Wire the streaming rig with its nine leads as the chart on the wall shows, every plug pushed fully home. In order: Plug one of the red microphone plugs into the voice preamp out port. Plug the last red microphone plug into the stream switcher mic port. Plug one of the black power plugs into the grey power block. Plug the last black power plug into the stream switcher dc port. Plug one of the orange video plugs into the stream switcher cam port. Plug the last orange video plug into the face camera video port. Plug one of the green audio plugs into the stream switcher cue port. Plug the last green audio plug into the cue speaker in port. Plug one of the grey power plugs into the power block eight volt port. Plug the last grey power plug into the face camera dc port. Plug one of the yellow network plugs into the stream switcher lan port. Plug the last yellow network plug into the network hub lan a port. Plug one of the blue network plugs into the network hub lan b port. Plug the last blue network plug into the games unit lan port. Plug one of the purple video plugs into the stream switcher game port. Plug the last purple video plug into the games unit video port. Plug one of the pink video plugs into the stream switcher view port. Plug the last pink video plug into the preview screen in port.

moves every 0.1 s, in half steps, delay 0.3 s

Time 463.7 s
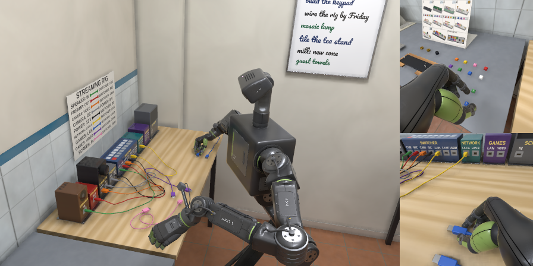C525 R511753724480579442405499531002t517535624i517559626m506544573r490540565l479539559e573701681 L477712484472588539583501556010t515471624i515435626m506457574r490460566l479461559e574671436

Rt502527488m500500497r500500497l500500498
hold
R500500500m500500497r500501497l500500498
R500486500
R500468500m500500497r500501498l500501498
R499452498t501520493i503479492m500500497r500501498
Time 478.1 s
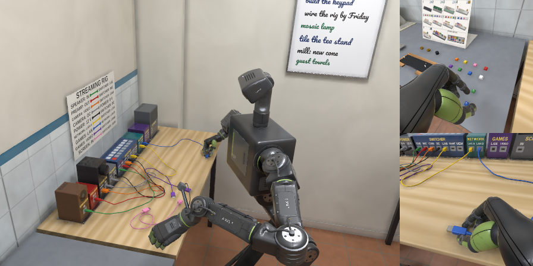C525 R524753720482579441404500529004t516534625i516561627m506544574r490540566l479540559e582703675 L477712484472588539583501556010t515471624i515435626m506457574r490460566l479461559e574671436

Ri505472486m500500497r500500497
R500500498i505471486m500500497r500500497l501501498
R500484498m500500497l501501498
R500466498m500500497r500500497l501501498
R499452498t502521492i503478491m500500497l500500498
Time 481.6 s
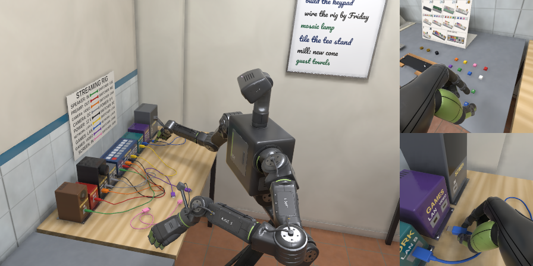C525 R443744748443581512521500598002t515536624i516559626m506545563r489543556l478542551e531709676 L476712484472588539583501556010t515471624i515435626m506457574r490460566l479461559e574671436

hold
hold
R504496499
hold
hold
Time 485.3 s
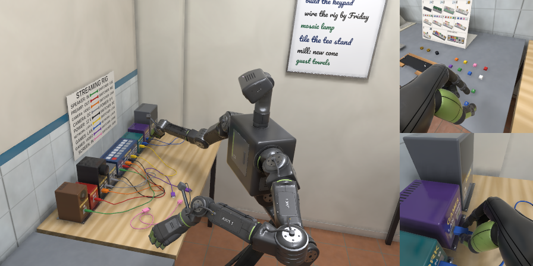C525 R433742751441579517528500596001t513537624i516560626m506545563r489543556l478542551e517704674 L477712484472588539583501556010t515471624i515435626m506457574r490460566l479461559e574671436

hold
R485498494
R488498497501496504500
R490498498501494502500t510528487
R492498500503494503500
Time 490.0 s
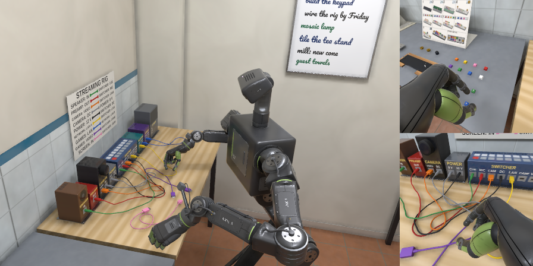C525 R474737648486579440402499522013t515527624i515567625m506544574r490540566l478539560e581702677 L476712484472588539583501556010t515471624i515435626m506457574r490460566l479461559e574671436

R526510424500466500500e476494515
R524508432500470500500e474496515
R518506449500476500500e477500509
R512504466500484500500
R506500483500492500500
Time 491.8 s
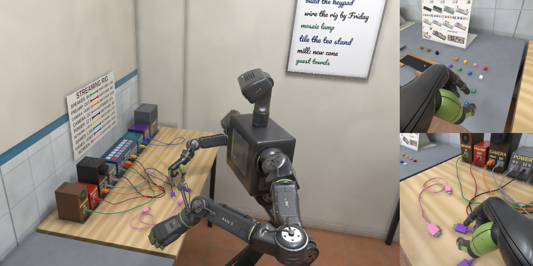C525 R484742620513579440402500479014t515527624i515567625m506544574r490540566l478539560e573701681 L476712484472588539583501556010t515471624i515435626m506457574r490460566l479461559e574671436

R484530490
R491528494500502500500
R497524497
R500520500
hold
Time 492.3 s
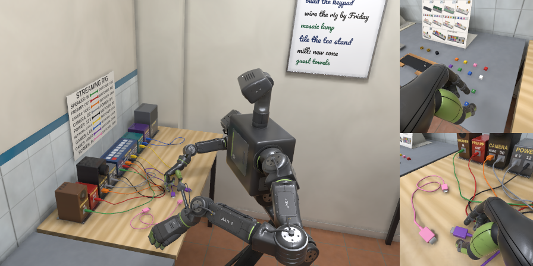C525 R479750617512579439402501482019t515523624i515570625m506544574r490540566l478539560e568706679 L476712484472588539583501556010t515471624i515435626m506457574r490460566l479461559e574671436

R502504500
hold
hold
Rt500505500i500497500
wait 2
Rt499504500i499497500
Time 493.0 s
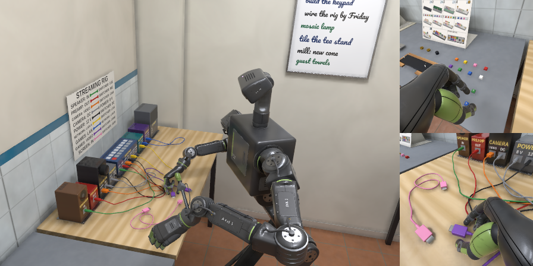C525 R478752617511579439402500482019t515523624i515569625m506544574r490540566l478539560e568707677 L476712484472588539583501556010t515471624i515435626m506457574r490460566l479461559e574671436

hold
Rt499503500i499501500
Rt500504500
hold
Rt500504500
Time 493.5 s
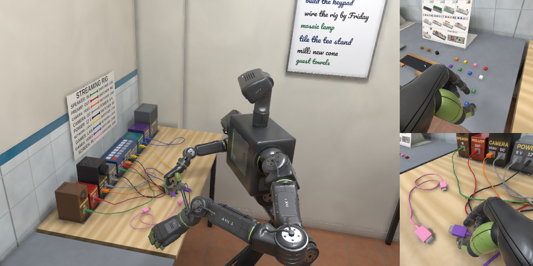C525 R478752617510579439402499482012t515529624i515568625m506544574r490540566l478539560e568707677 L476712484472588539583501556010t515471624i515435626m506457574r490460566l479461559e574671436

Rt499504500i500501500
Rt499504500
Rt499504500
Rt499505500i500501501
Rt499505499i500501500
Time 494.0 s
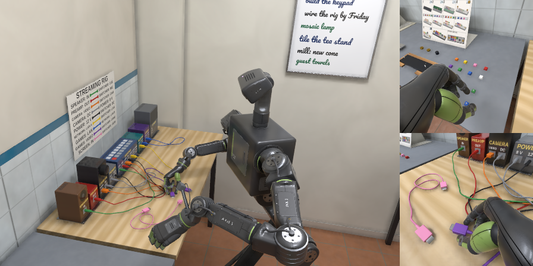C525 R478752617511579439402500482008t516533624i515569625m506544574r490540566l478539560e568707677 L476712484472588539583501556010t515471624i515435626m506457574r490460566l479461559e574671436

Rt499502499
Rt500511496i501490498m500500498r500500499l501500498
Rt501521491i502479494m500500497r500500497
Rt502527488i503473491m500500497l501500497
Rm500500497r500500497
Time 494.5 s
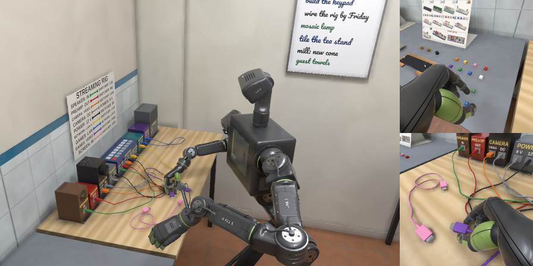C525 R479753617511579439402500482006t516536625i516570625m506544574r490540566l478539560e568707677 L477712484472588539583501556010t515471624i515435626m506457574r490460566l479461559e574671436

Rt503524489m500500497r500500497l501500497
Rm500500497
Rm500500497r500500497l500500498
Rt502524489m500500497r500501497l500500498
R501496502
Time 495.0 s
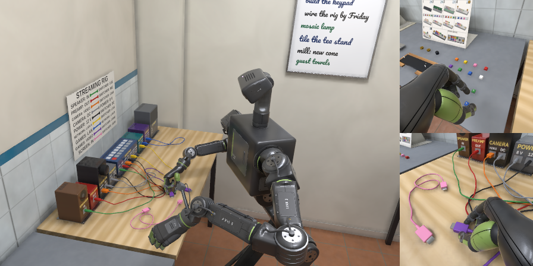C525 R478752617511579439402499482003t516539624i515569625m506544569r490540561l479539556e568707677 L476712484472588539583501556010t515471624i515435626m506457574r490460566l479461559e574671436

R501480502m500500497r500501498l500501498
R500462502t502521491i504477492m500500497r500501498l500501498
R500452502t501513495i503485496r500501498
R498448508500506500500t500509497i502488497m500501498l500501499
R492446519500514500500r500501499l500501499
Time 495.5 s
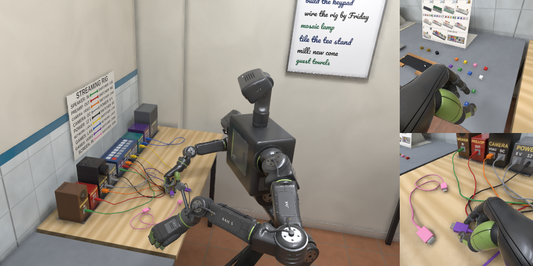C525 R478750617511579439402500482003t516539624i515569625m507544565r490541558l479540553e568707678 L476712484472588539583501556010t515471624i515435626m506457574r490460566l479461559e574671436

R486454532500522500500l500501499
R481470545502530500500r499502499
R478482550502536499500
R478488552500538498500
R476492552500538500500
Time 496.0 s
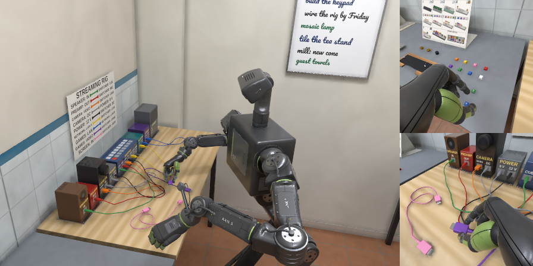C525 R476737622503579438400500495004t516538624i515569625m507545562r490542556l478541551e570703680 L476712484472588539583501556010t515471624i515435626m506457574r490460566l479461559e574671436

R476492552502538500500
R476490552502536500500t501514495i502486496
R476490550502536500500t501516494i503483496
R478492550502538499500t501511496i502489497
R476490550502538499500t501512496i502488497
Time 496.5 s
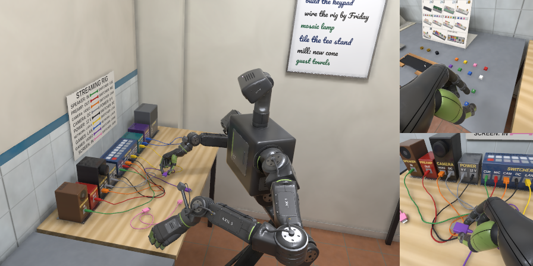C525 R469734637483579441404500529004t516538624i515569625m507545562r489543556l478542551e575707674 L476712484472588539583501556010t515471624i515435626m506457574r490460566l479461559e574671436

R476490552502538500500t500511496i501489497
R476492550502538500500
R476494550502536499500t501511496
R474496549502536499500t501512496i502488497
R474500549502538499500t501511496i502489497
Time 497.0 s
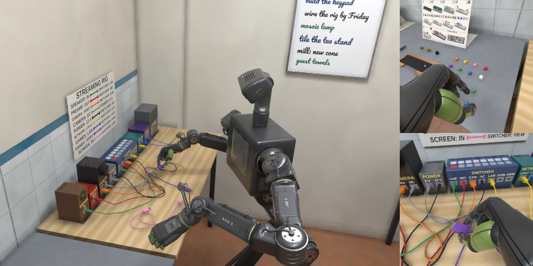C525 R462732651464580451420500560004t516538624i515568625m507545562r489543556l478542551e574715667 L476712484472588539583501556010t515471624i515435626m506457574r490460566l479461559e574671436

R474504549502538499500t501512496i502488497
R477506548502536500500t501515495i502485496
R477506548502536500500t501513496i502487497
R475506547502538499500t501511497i501489498
R474506549502538499500
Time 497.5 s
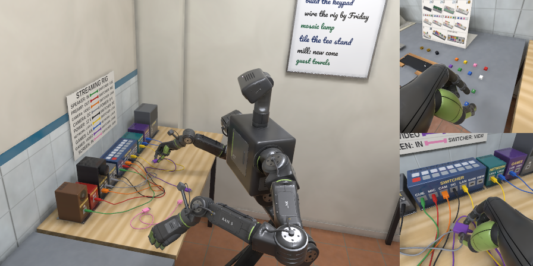C525 R455732665451580467445500583004t516537624i515568625m507545562r489543556l478542551e565722661 L476712484472588539583501556010t515471624i515435626m506457574r490460566l479461559e574671436

R474506549500538498500t501513495i502486496
R474506549500538500500t501511496i502488497
R472506549502538500500t501512496i502487497
R475508547502536499500t501511496i501489497
R473508547502536499500e441500490
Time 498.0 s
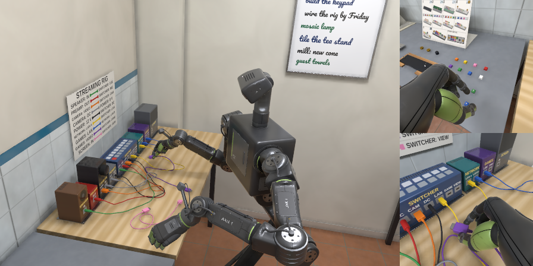C525 R447734679443581486477500597004t516538624i515568625m507545562r489543556l478542551e553728654 L476712484472588539583501556010t515471624i515435626m506457574r490460566l479461559e574671436

R472508549500538498500e438494492
R468512548500534500500e436492491
R462520540502528500500t501512496i502488497e440490492
R463526528502518500500t502515495i503485496
R470524516t502518493i503482495
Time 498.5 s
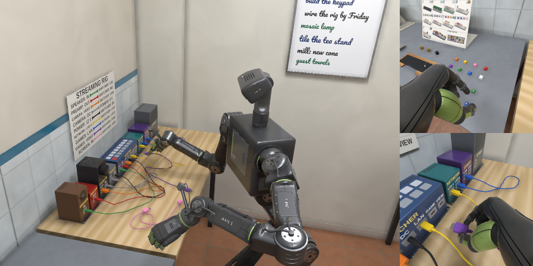C525 R440737693442581506511500599005t516537624i515568625m507545562r489543556l478542551e537729650 L476712484472588539583501556010t515471624i515435626m506457574r490460566l479461559e574671436

R480518506500502500500t502521492i503479494
R493506503t501513496i502487497
Rt500510496i501489497
hold
Rt501511496
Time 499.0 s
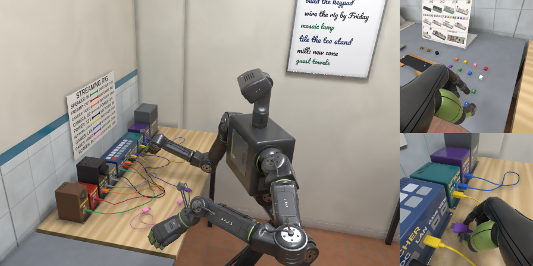C525 R432743698443581513522500598004t516538624i515568625m507545562r489543556l478542551e526726648 L476712484472588539583501556010t515471624i515435626m506457574r490460566l479461559e574671436

hold
hold
hold
hold
hold
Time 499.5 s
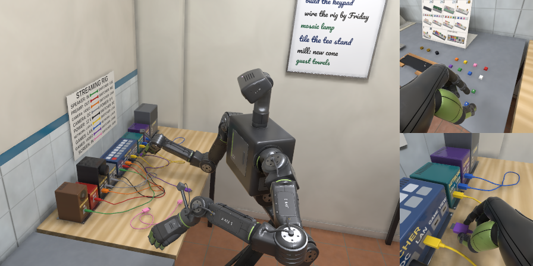C525 R432743698443581513522500598005t516537624i515568625m507545562r489543556l478542551e525726648 L476712484472588539583501556010t515471624i515435626m506457574r490460566l479461559e574671436

R492496500501498504500
R479494501501496506500
R475492502500496508500
R479492503500498508500
R483496502
R485496503
R487498503
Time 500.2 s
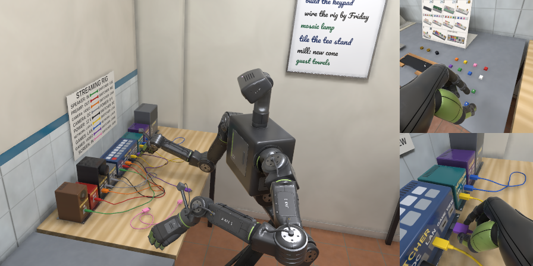C525 R427742699439579512519500598005t516537624i515568625m507545562r489543556l478542551e524726648 L476712484472588539583501556010t515471624i515435626m506457574r490460566l479461559e574671436

R489498502498502501500
R494496501498504501500
R498494500
R500500500t501514495i502487496
R500504502498502500500t502517494i503484495
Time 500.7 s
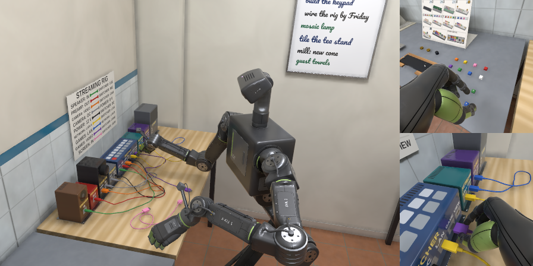C525 R423742699438578512520502598005t516537624i515568625m507545562r489543556l478542551e520724648 L476712484472588539583501556010t515471624i515435626m506457574r490460566l479461559e574671436

R495502503496506501500t502519493i503481494
R494498501493510503500t503522491i504479493
R494496499496508501500t504525490i504476492
Rt505526489i504475491
Rt505525489
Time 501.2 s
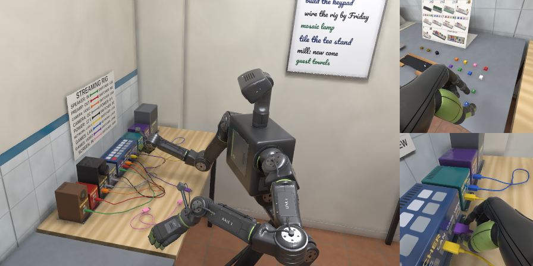C525 R423742700438578512524504597004t514537624i515567624m507545562r489543556l478542551e518724647 L476712484472588539583501556010t515471624i515435626m506457574r490460566l479461559e574671436

R498500501500500502500
hold
hold
hold
hold
